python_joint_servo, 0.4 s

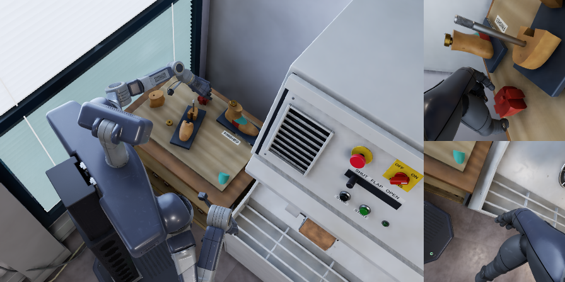R joints 102 69 -83 144 75 -101 38, 223 -270 238, -42 0 -91, 91 0 -42, 96, tips 15 -12 123, 21 106 124, 4 106 125, -13 107 122, -28 104 102. L joints 52 58 -73 45 97 -53 -108, 633 361 71, 45 14 -88, -31 95 0, 40, tips 15 -9 124, 15 -85 125, 6 -43 74, -10 -40 66, -22 -39 60. Torso joints 585. Base. Camera -112 -570 1666, 33 38 -86, 81 -59 6
right.servo_j([1.781, 1.203, -1.453, 2.518, 1.305, -1.769, 0.656])
right.gripper.move(0.096)
right.move_thumb(0.015, -0.012, 0.123)
right.move_index(0.021, 0.106, 0.124)
right.move_middle(0.004, 0.106, 0.125)
right.move_ring(-0.013, 0.107, 0.122)
right.move_little(-0.028, 0.104, 0.102)
left.servo_j([0.899, 1.013, -1.274, 0.784, 1.699, -0.923, -1.884])
left.gripper.move(0.040)
left.move_thumb(0.015, -0.009, 0.124)
left.move_index(0.015, -0.085, 0.125)
left.move_middle(0.006, -0.043, 0.074)
left.move_ring(-0.010, -0.040, 0.066)
left.move_little(-0.022, -0.039, 0.060)
torso.move(0.585)
base.move(0.000, 0.000, 0.000)

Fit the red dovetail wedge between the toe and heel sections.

left.servo_j([0.867, 0.982, -1.248, 0.714, 1.710, -0.907, -1.954])
left.gripper.move(0.031)
left.move_thumb(0.015, -0.015, 0.124)
left.move_index(0.015, -0.077, 0.125)
left.move_little(-0.021, -0.039, 0.060)
